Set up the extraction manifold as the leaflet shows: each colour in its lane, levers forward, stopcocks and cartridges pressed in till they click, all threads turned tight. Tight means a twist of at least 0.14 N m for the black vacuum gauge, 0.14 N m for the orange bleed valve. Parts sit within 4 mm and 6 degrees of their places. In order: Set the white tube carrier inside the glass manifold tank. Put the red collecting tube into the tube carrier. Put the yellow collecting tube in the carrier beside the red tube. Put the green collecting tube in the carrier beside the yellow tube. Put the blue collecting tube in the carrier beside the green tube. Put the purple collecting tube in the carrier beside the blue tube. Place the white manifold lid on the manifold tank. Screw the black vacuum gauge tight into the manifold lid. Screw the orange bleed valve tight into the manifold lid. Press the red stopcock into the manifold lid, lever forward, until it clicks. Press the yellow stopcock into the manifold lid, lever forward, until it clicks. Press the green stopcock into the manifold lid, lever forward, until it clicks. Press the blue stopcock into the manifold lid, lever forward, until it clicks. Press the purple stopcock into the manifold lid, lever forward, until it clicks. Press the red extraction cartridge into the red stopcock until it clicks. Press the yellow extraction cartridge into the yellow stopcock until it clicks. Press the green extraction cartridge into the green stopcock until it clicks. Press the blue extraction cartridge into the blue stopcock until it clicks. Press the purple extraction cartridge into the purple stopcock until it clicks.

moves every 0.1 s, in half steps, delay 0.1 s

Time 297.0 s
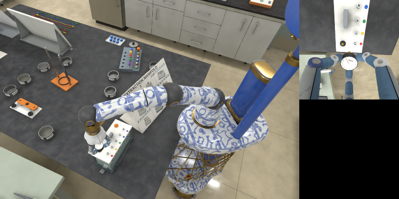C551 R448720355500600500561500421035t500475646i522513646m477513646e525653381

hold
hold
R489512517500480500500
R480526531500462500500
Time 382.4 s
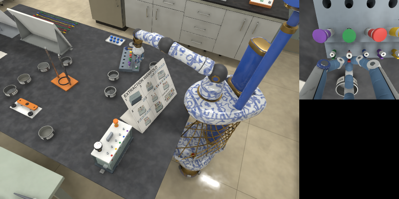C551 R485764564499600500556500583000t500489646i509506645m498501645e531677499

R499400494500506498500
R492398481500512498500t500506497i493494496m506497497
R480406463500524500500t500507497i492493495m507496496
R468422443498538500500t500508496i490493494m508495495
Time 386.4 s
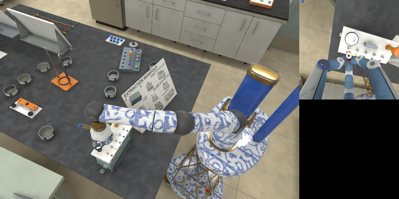C551 R454717358500600500565500576000t500489645i509505645m498501645e535661353

Rt501508496
Rt501509496
R507508494502508510500
R522520487507522523500
R533540481509532531500
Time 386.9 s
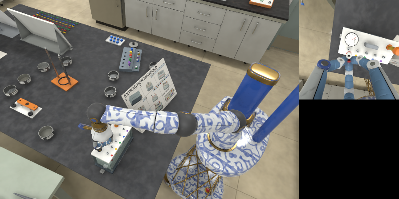C551 R455720357492600502570504571000t500490646i509505645m498501645e541656345

R533564483507532533500
R523570491505524523500t501509495i491492493
R513558495504512511500
R504538499
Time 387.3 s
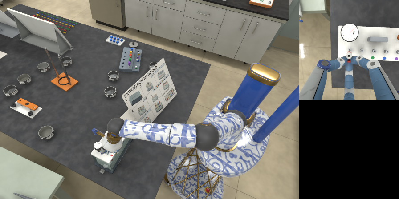C551 R460732355476597508580514559000t500490645i509505645m498501645e552653333

R502516500
hold
hold
R500500500500502500500
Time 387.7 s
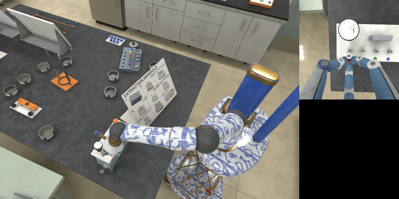C551 R460734355476597509580514559000t500490645i509505645m498501645e552653332

R494504501497506496500
R492506502496510493500
R495510503497506495500
R498512500
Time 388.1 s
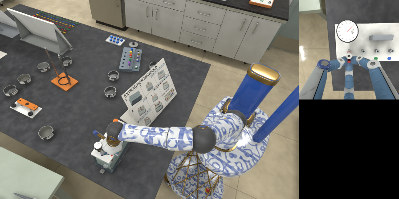C551 R459736355480598508583513555000t500490645i509505645m498501645e550656333

R500510500
R500510500
hold
hold
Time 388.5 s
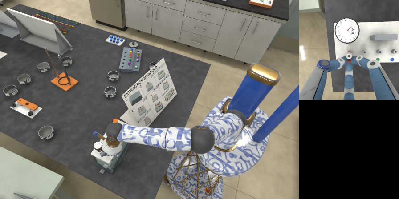C551 R459738355480598508583513555000t500490645i509505645m498501645e549656333

hold
R500502500
R500504500
hold
hold
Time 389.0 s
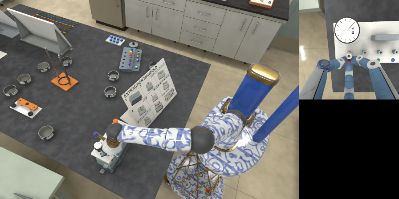C551 R459739355480598508583513555000t500490645i509505645m498501645e549657333

hold
Rt500505498i495496498m503498499
Rt500499500i499500500m501500500
Ri501500500m499500500
Rt500499499i501500499m498501499
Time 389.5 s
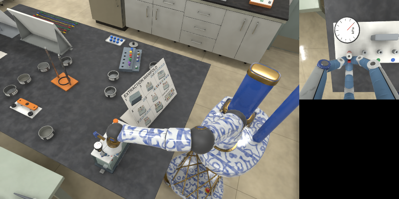C551 R459738355480598508583513555001t500488646i510506646m498501645e549657333

Rt500498499i502501499
Rt500497500i502501500m497502500
Rt500493501i507504501m490506501
Ri506503501m488507502
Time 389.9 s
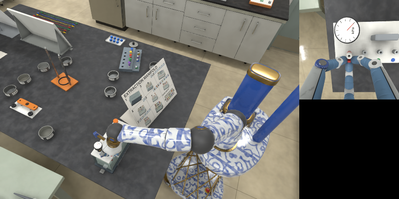C551 R459739355480598508583513555007t500486645i512507645m495503645e549657333

Rt500497501i503502501
hold
R502500500
Rm499501500
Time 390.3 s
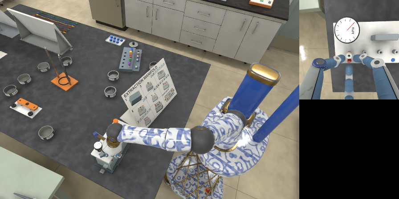C551 R459739355480598508583513555021t500481646i517510646m485509646e549657333

R502498500
R502498500
R502494500
R500484500
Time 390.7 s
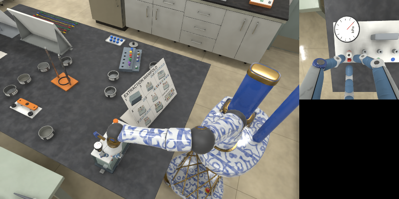C551 R459738355480598508583513555022t500481647i516510646m484510646e549656333

R500476500
R498470502
R496474503
hold
